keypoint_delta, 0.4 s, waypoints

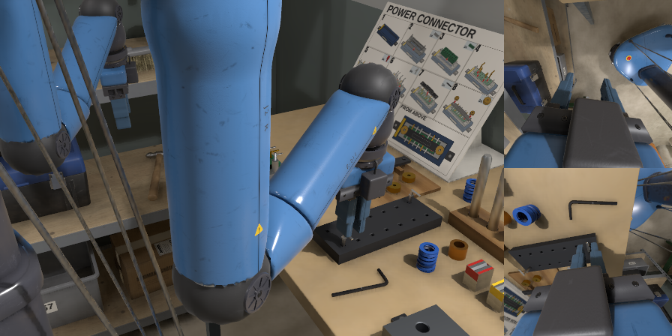R 144 472 637, -2 100 5, -89 0 -45, 14. L -286 439 996, 2 99 11, 21 10 -97, 54. Base. Camera 545, -1 50 87, 100 2 0

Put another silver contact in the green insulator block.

R501519499492499501506499508 L501500501 B500500500
